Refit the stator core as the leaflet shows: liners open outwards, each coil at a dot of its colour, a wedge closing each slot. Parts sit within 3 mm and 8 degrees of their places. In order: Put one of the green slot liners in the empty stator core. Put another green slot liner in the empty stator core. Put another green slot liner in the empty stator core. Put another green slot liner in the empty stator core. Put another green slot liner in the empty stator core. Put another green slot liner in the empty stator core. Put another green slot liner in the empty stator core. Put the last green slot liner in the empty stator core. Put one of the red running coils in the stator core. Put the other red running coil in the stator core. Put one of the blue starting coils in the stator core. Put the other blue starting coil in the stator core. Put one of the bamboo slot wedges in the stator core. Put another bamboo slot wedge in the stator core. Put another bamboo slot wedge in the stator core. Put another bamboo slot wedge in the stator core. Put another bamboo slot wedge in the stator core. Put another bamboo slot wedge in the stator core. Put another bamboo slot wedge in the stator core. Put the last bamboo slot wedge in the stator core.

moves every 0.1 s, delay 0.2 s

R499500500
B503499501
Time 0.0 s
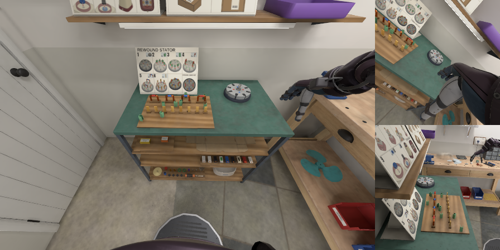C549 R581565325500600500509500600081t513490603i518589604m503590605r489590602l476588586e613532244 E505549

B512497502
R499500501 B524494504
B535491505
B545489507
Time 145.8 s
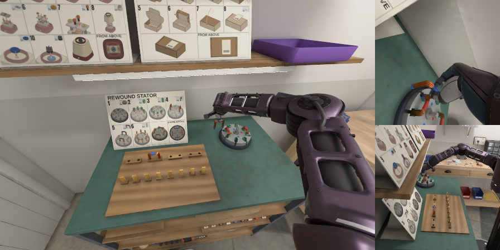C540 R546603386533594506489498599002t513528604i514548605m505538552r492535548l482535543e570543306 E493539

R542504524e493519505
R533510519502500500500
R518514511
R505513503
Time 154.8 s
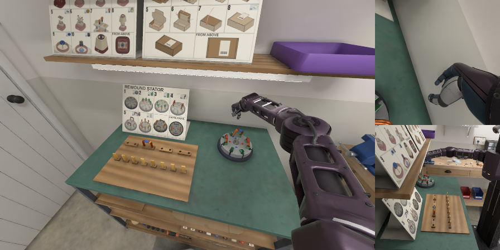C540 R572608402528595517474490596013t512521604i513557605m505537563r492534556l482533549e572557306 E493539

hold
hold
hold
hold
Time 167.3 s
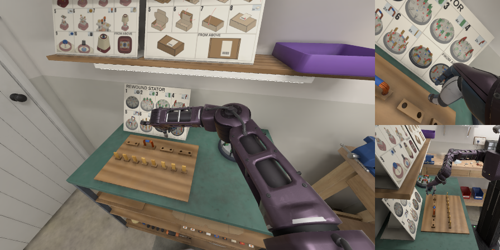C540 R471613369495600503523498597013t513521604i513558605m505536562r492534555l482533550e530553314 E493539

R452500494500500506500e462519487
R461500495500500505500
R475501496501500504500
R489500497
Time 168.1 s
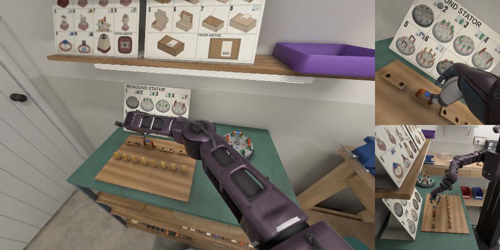C540 R446613366483598504522500598013t513521604i513558605m505536562r492534555l482533550e508562308 E493539

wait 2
R500500500
hold
R500500500
hold
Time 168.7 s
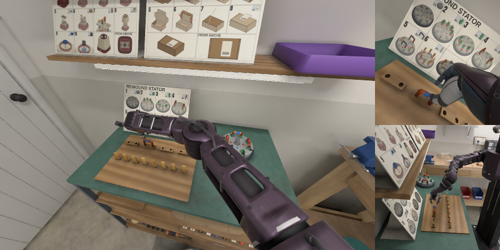C540 R446613366483598504522500598013t513521604i513558605m505536562r492534555l482533550e508562308 E493539

hold
hold
R500508499
R500517499
R500520499e498518497
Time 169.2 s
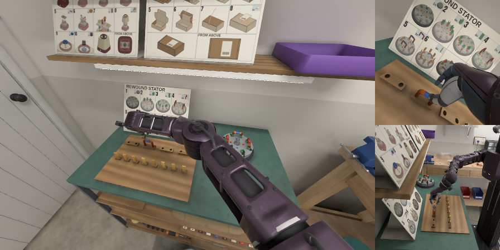C540 R446614366483598504522500598013t513521604i513558605m505536562r492534555l482533550e508562308 E493539

R500517499
R500514499
R500510499
R500506499
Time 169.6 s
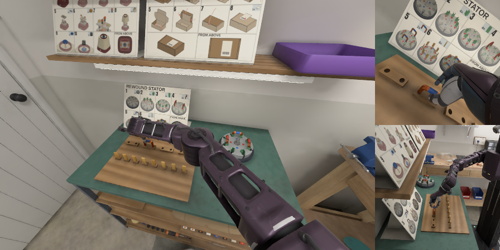C540 R446621366483598504522500598013t513521604i513558605m505536562r492534555l482533550e507567307 E493539

hold
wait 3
Rt500504500i500495500
hold
Rt500504500i500494500
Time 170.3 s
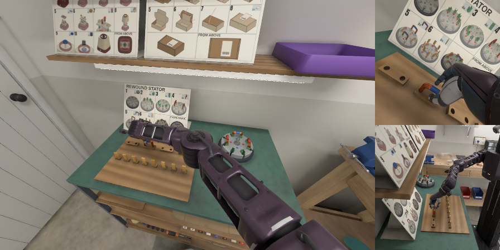C540 R446624366483598504522500598013t513521604i513558605m505536562r492534555l482533550e507569306 E493539

Rt500504500i500494500
Rt500504500
Rt500504500
Rt500502499i501496498
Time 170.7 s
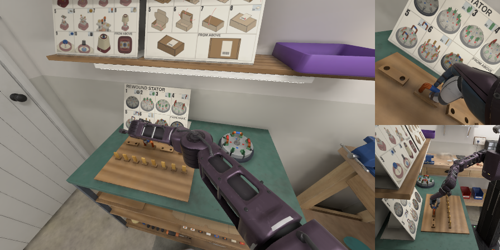C540 R446624366483598504522500598005t513526604i513551606m505536563r492534555l482533550e507569306 E493539

Rt501506498i502491497m500500498r500500498l500500498
Rt501508497i502490496m500500497
Ri501492497r500500497l501500498
R500495499m500500497l501500498
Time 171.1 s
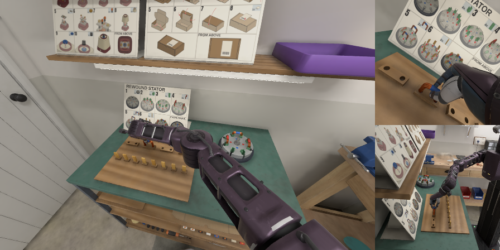C540 R446624366483598504522500598002t513527604i514548605m505536562r492534555l482533550e507569306 E493539

R500487499i501493498r500500498
R500477499m500500497r500500498l500500498
R500466498
R510463498i501492497m500500497r500500498l500500498
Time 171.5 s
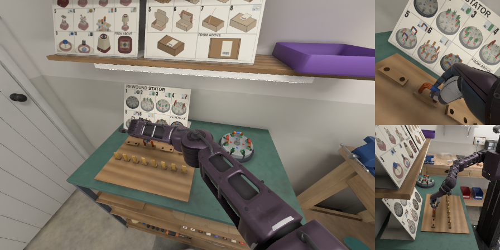C540 R446622366483598504522500598002t513528604i514548605m505537558r492534552l483533547e507568307 E493539

R528467495e538477516
R546477494m500500498r500500498l500501498e555473518
R556488493500500500500
R560495492500501499500m500501498r500501498
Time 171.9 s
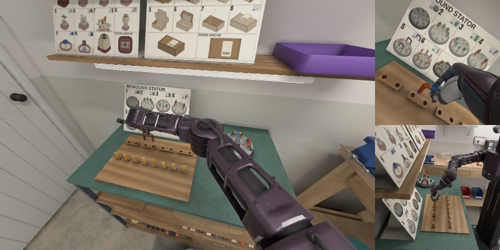C540 R451608366483598505522499598002t513528604i513548605m505537555r492533550l482533545e516560311 E493539

R560498491
R559498491
R559498491
R559498492500501500500r499501499l500501499
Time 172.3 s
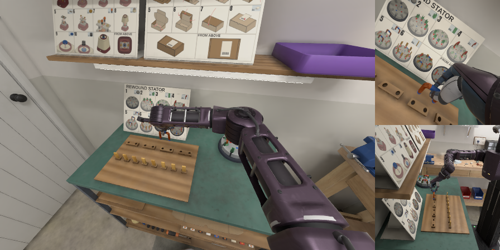C540 R474605363483598506523498597002t513528604i513548605m506538553r492534548l482534544e540555315 E493539

R558498492
R559498492500501499500
R558497491
R558497491
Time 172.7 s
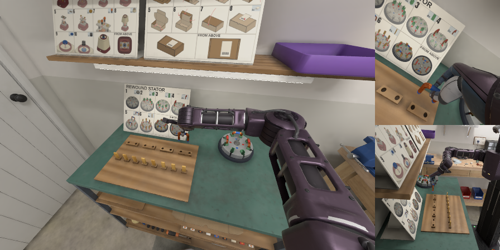C540 R498604360483598506524498597002t513528604i513548605m506538553r491535547l482535543e564555310 E493539

R558498491500501500500
R557498492
R557497492
R557497492500501499500
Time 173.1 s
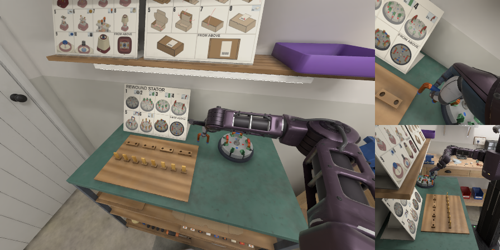C540 R522603357484598507525497597002t513528604i513548605m506538553r491535547l482535543e584556300 E493539

R557497492501501499500
R556499492
R553504492500501500500
R542510494
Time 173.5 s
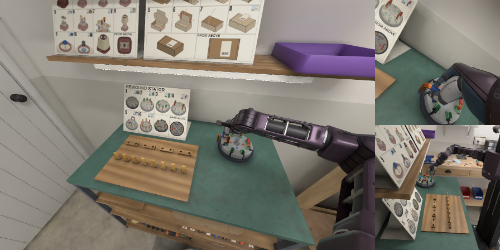C540 R546602354484598508526497597002t513528604i513548605m506538553r491535547l482535543e600557285 E493539

R524515496
R509515498
hold
R499502500
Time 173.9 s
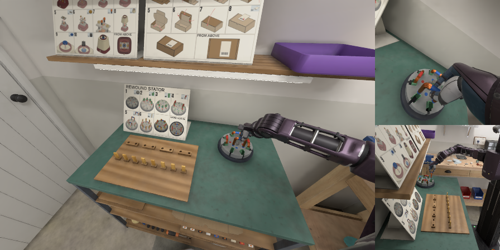C540 R563606352484598508526497596002t513528604i513548605m506538553r491535547l482535543e607558273 E493539

hold
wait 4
R498499500
hold
hold
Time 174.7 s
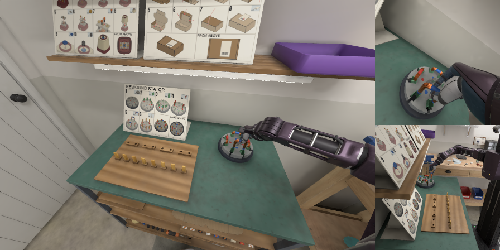C540 R563608352484598508526497596002t513528604i513548605m506538553r491535547l482535543e607559273 E493539

hold
R498501499501500499500
R497504498502501498500
R497505498
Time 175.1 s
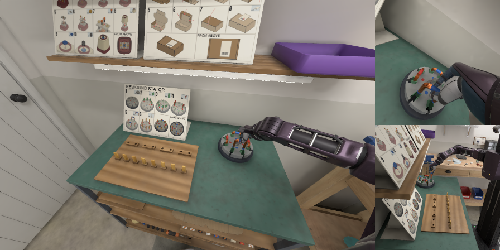C540 R563608352484598508527496596002t513528604i513548605m506538553r491535547l482535543e607559273 E493539

R499504499
R499506500
R499508500
R499510500
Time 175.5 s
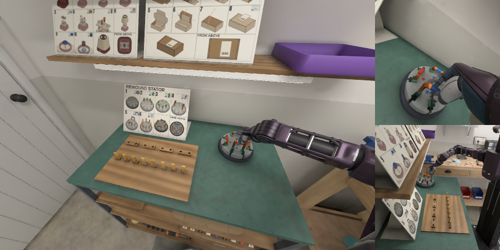C540 R563610352486599510527495596002t513528604i513548605m506538553r491535547l482535543e607559273 E493539

R499510500501500500500
R499512499503500499500
R499513499504500499500
R499513499505500499500
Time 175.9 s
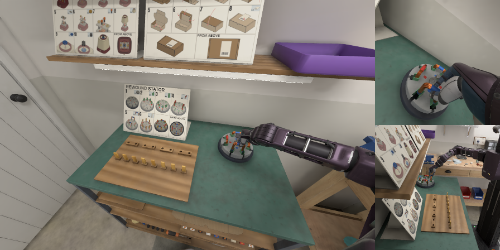C540 R563615352486598510527494596002t513528604i513548605m506538553r491535547l482535543e606560274 E493539

R499511499505500499500
R499508499502500499500
R499505499499500500500
hold
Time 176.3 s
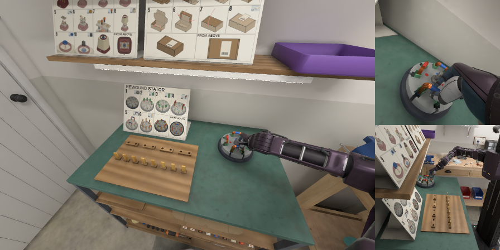C540 R563620352488598516527488595002t513528604i513548605m506538553r491535547l482535543e606563274 E493539

hold
R499500500499500500500
hold
hold
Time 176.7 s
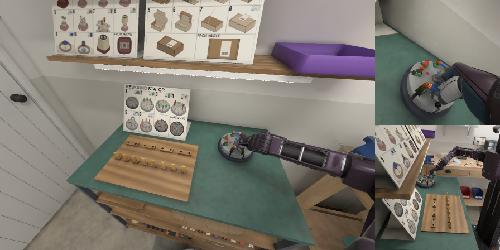C540 R563621352487598515527489596002t513528604i513547605m506538553r491535547l482535543e606563274 E493539

hold
Rt501504499i501497499
Rt500501500i500499500
Rt500498500i500502500
Rt500496500i499504500
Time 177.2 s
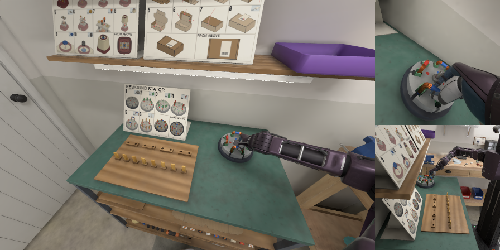C540 R563621352487598514527490596002t513528604i514548605m506538553r491535547l482535543e606563274 E493539

Rt500493500i499508500m500500502r500500501l500500501
Rt500495500m500500503r500499503l500499504
Rm500500504r500499506
Ri500502500m500498504l501498503
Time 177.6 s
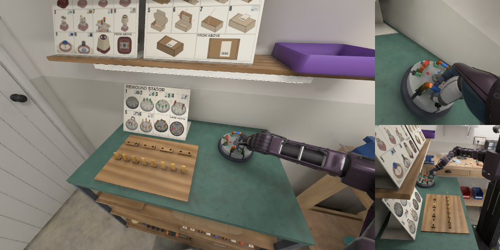C540 R563621352487598514527490596008t513524604i513552605m506538553r491535547l482535543e606563274 E493539

R499495499m500498504l501499503
R499489499m500499503r500500502l501499502
R494483498500497499500r500500502
R485480496499492498500m500500502l500500501
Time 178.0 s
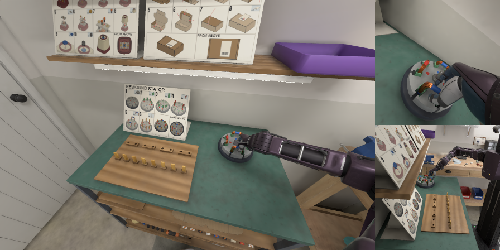C540 R563621352487598514527490596013t513521604i513557605m506536559r491534553l482533547e606563274 E493539

R476482494499487496500r500500502l500500501
R471488493498484495500r500500501
R468494492498482494500m500501501l500500501
R467497492499481494500e493497512
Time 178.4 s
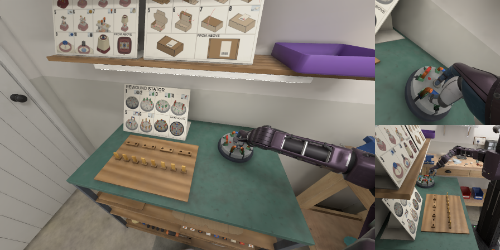C540 R558614351489599512517490598013t513521604i513558605m506536561r491534555l482532549e606561274 E493539

R467499491499481494500e491496514
R467500491499482495500
R467500491500482495500
R467500491500482494500
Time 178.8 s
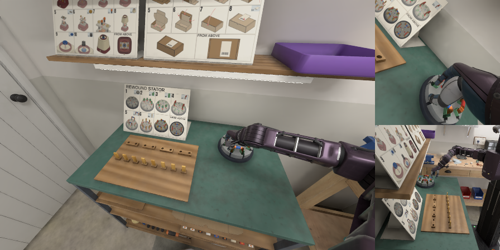C540 R545612347495600508490491599013t513521604i513558605m506536562r491534555l482532550e603560280 E493539

R467500491500482494500
R466500491501481494500
R467500491502481494500
R467501490502482495500
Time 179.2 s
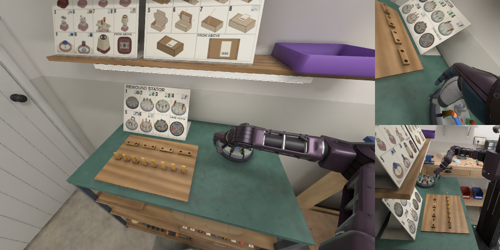C540 R532612344501600507465494593013t513521604i513558605m506536562r491534555l482532550e598560286 E493539

R467501490502482495500e483495517
R466501490502482495500e483495517
R466500490503482495500
R467500489503482495500
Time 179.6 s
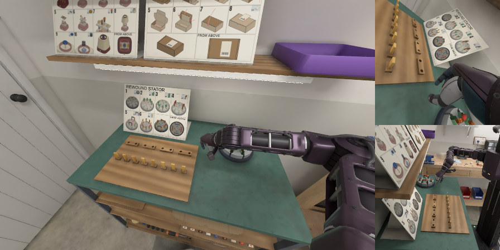C540 R519613340507599511442495581013t513521604i513558605m506536562r491534555l482532550e592560293 E493539

R468499490503481495500
R467500490504481495500
R467501490504482496500
R467501490504482496500
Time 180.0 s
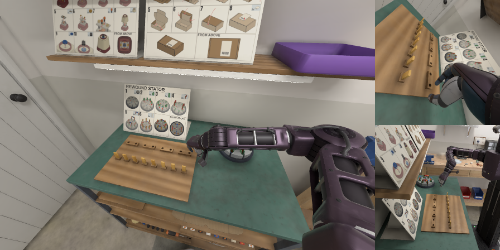C540 R506613337510598517422497563013t513521604i513558605m506536562r491534555l482532550e584558300 E493539

R468501490505482497500e477495513
R468501490505482497500e477496512
R471502490505484498500e479498510
R476504492504487498500e482500508
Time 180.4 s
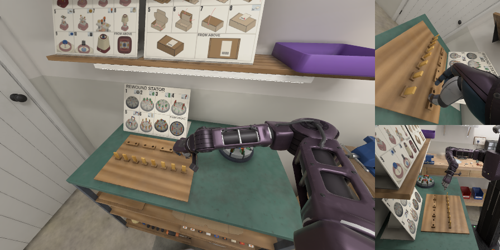C540 R493613333511596526409499541013t513521604i513558605m506536562r491534555l482532550e575557305 E493539

R484504494503491499500e488501505
Re494501502
R498500499500499500500
hold
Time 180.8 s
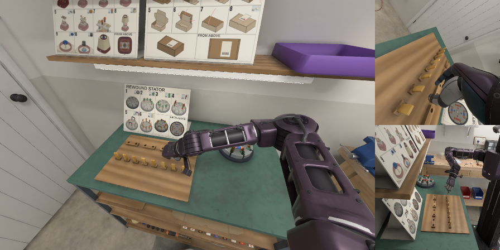C540 R483615331508594533403500523013t513521604i513558605m506536562r491534555l482532550e568557309 E493539

hold
hold
R499508498
R499517498
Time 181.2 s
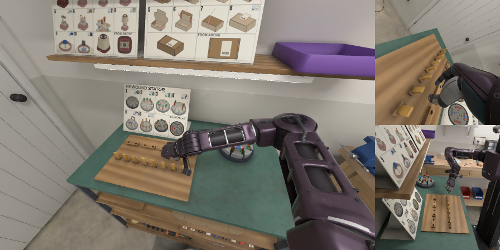C540 R483615331508594533402500522013t513521604i513558605m506536562r491534555l482532550e567557309 E493539

R499521498
R499518499
R500515499
R500511499
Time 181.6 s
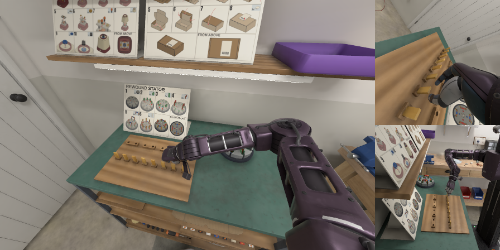C540 R483621330508594533402500522013t513521604i513558605m506536562r491534555l482532550e567561309 E493539

R499506499
R499502499
hold
hold
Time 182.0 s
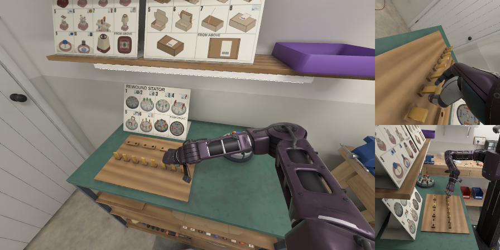C540 R483625330508594533402500522013t513521604i513558605m506536562r491534555l482532550e567564309 E493539

hold
Rt500503501i500495500
hold
Rt500504500i500495500
Rt500502500i500498500
Rt500506498i501494498m500500499r500500499l500501499
Rt500507498i501493498m500500497r500500497l501500498
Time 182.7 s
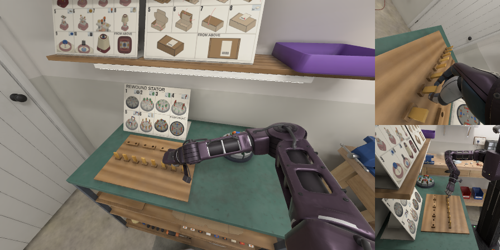C540 R483625330508594533402500522008t513524605i513553605m506536562r491534555l482532550e567565309 E493539

R499496499l501500498
R499489499i501495499m500500497l501500498
R499480500m500500497r500500498l500500498
R499471499r500500498
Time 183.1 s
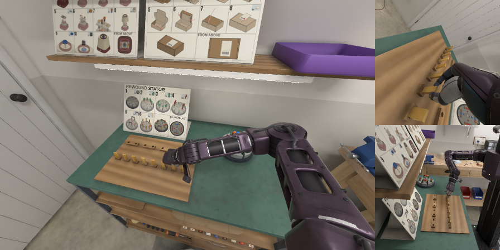C540 R483625330508594533402500522006t513526604i513551605m506537560r492534553l482533548e567564309 E493539

R506467501500501499500m500500498l500501498
R519467505499504498500
R533473510499506496500t501505499r500501499
R544483513498508495500
